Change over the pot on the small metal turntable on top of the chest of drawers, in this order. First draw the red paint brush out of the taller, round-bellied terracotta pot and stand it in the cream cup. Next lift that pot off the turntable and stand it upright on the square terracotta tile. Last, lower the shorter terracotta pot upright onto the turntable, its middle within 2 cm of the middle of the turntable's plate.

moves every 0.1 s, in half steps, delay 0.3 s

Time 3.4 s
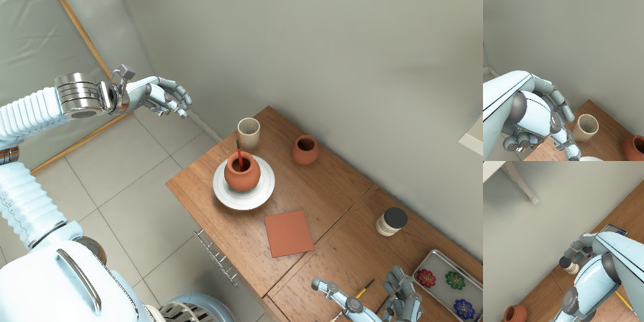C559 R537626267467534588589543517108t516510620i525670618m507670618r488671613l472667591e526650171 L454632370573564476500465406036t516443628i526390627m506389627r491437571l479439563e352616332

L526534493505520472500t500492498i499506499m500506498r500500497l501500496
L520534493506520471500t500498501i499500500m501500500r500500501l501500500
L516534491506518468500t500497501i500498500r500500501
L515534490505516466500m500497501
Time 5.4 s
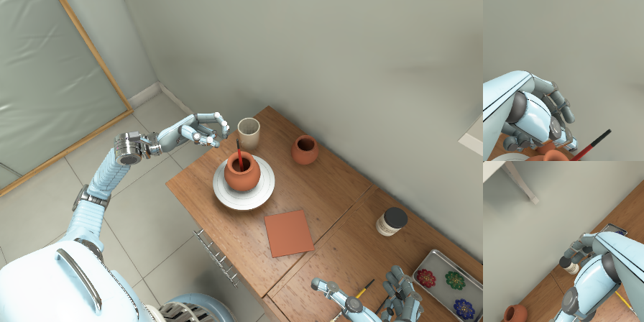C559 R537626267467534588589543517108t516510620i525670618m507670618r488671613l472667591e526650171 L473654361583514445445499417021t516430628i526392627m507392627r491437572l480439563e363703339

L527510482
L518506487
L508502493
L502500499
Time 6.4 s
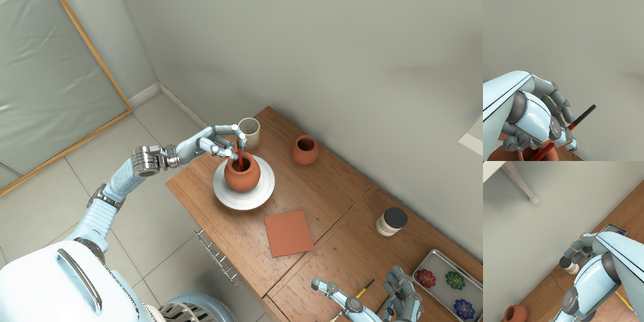C559 R537626267467534588589543517108t516510620i525670618m507670618r488671613l472667591e526650171 L484658353582514445445499417021t516430628i526392627m507392627r491437572l480439563e373706340

Li500505500m500505500
Li500505500m500505500
Lt500507501i500505500m501500500
Lt500506502i500501500m500500499r500500499l500500499
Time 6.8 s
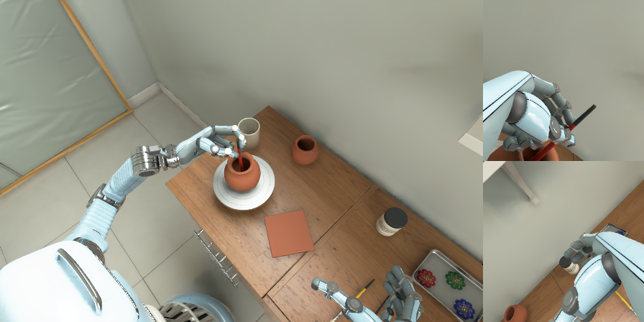C559 R537626267467534588589543517108t516510620i525670618m507670618r488671613l472667591e526650171 L484658353582514445445499417007t516423626i526399627m507399627r491437572l480439563e373706340

Lr500500496l501500497
Lt500498499i500502500m500504500l501500496
Lt500495498i500505500m500506500r500500496
Lt500493498m500504501r499500503l500500502
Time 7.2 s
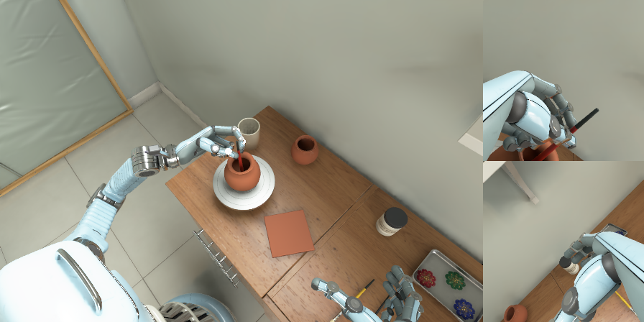C559 R537626267467534588589543517108t516510620i525670618m507670618r488671613l472667591e526650171 L484658353582514445445499417009t516427628i526403627m507400627r491437571l479439563e373706340

Lt500500499m500503501
Lt500497500
Lt500504500m500501500r500500501l501500501
Lt500497500
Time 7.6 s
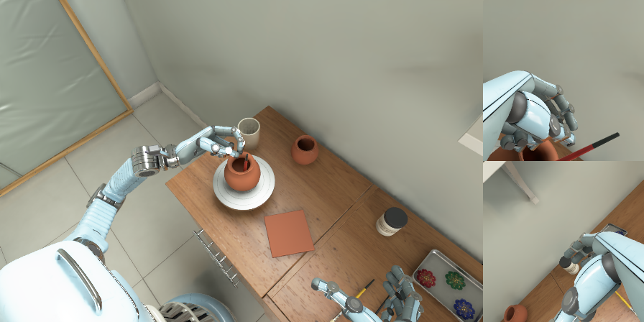C559 R537626267467534588589543517108t516510620i525670618m507670618r488671613l472667591e526650171 L484658353582514445445499417000t516422626i526407627m507405627r491437569l479439561e373706340

Lt500502500
Lt500502500
L500498497501502502500i500488500m500489500
L500494494508504506500t500506502i501485500m500485500
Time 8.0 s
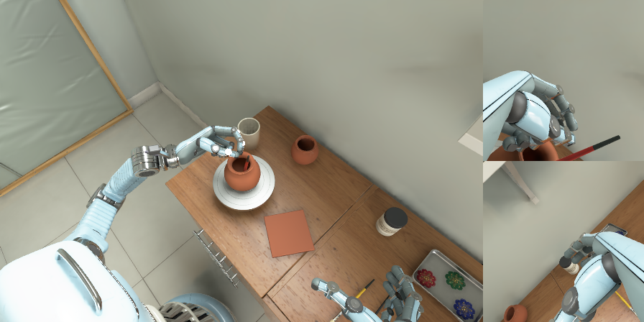C559 R537626267467534588589543517108t516510620i525670618m507670618r488671613l472667591e526650171 L484658353582514445445499417000t516422627i526407627m507406628r491437571l479439563e373706340

L501492492515506508500t500506502i500487500
L499488487519506510500
L501486486522508513500
L502488485520508514500
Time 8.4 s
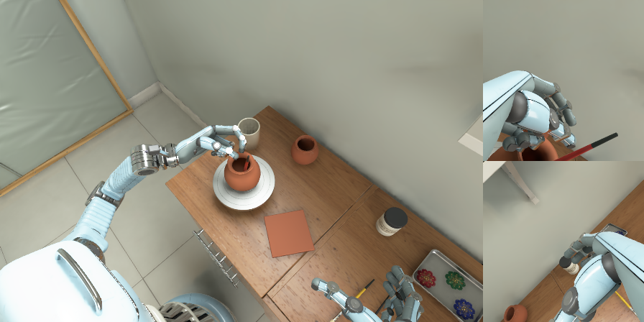C559 R537626267467534588589543517108t516510620i525670618m507670618r488671613l472667591e526650171 L484657352581519444443501418015t516426628i526395628m507395628r491437571l479439563e372704341

L507494483516506510500
L515504481510504505500
L521514482t500499500
L522516483501500502500
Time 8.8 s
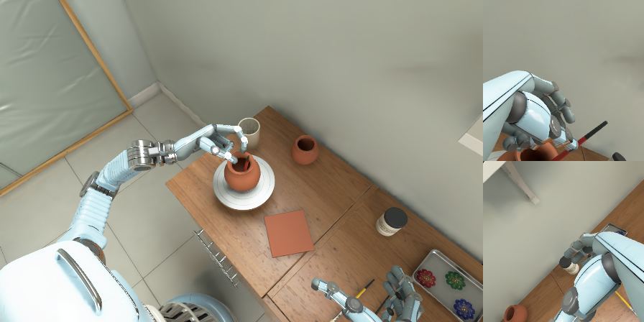C559 R537626267467534588589543517108t516510620i525670618m507670618r488671613l472667591e526650171 L485656349575535444438508422022t516430629i526392628m507392628r491437571l479439563e371696346

L517510486
L506504492
hold
hold
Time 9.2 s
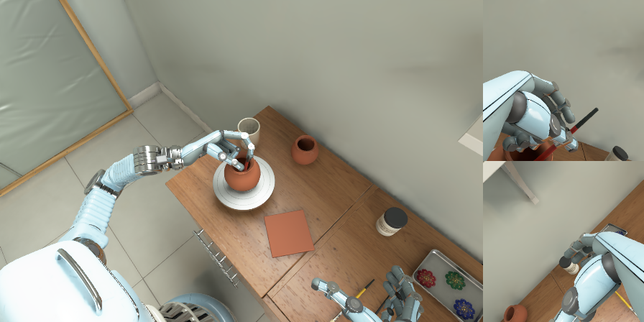C559 R537626267467534588589543516108t516510620i525670618m507670618r488671613l472667591e526650171 L489658345574538444437509423022t516430629i526392628m507392628r491437571l479439563e374696348

hold
L500500500
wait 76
Lt500487497i500505500m500505500
hold
Lt501488497i500506500m500505500
Li500506500m500505500
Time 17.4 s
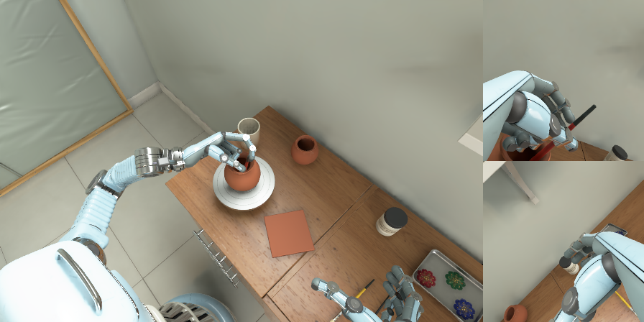C559 R537626267467534588589543517108t516510620i525670618m507670618r488671613l472667591e526650171 L490659345574538444437509423021t516430629i526392628m507392628r491437571l479439563e375697348

Lt500501501i500501500m500505500
Lt500501500i499501499m500501499l501500499
Lt500499500r500500497l501500497
Lt500497499i499502499m500500499r500500496
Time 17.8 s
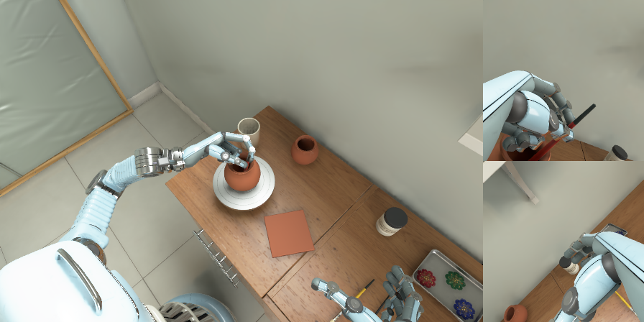C559 R537626267467534588589543517108t516510620i525670618m507670618r488671613l472667591e526650171 L490659345574538444437509423004t516418625i526398628m507397628r491437571l479439563e375697348

Li500502500l501500496
Lr500500496l501500497
Ll500500497
L498496501499500498500r499499497
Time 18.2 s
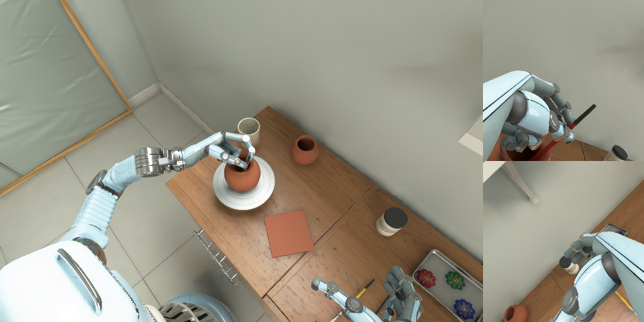C559 R537626267467534588589543517108t516510620i525670618m507670618r488671613l472667591e526650171 L490659345574538444437509423004t516419626i525398627m507398627r491437569l479439561e375697348

L492484509493500495500
L487470519486500491500
L483460526481500487500
L480454528478500484500
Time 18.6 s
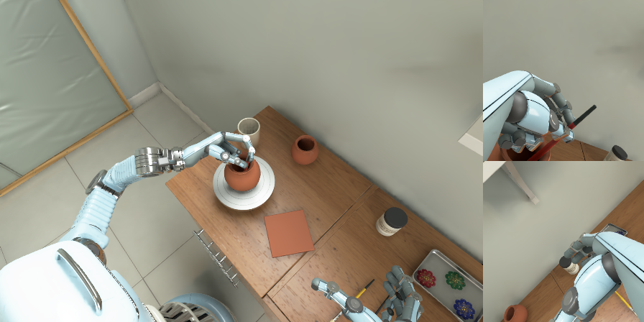C559 R537626267467534588589543517108t516510620i525670618m507670618r488671613l472667591e526650171 L490659345574537444437509423004t516418626i526399627m507398627r491437565l479439557e375697348

L481440527480500486500
L484426524482500489500
L491410514491500492500
L499402508497498497500
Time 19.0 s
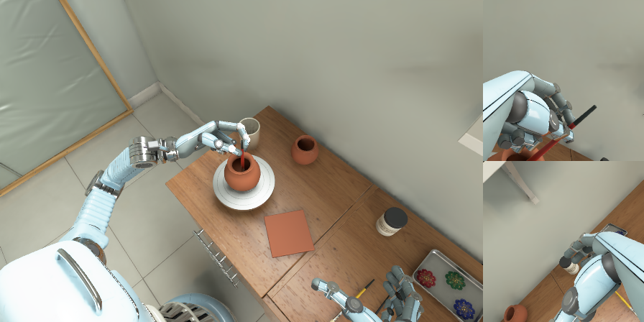C559 R537626267467534588589543517108t516510620i525670618m507670618r488671613l472667591e526650171 L486650350577523440438504422004t516418626i526399627m507398627r490437565l479439557e375697347

L514418525505492506500
L528446550510486512500
L535492568513482515500
L540532577514480517500
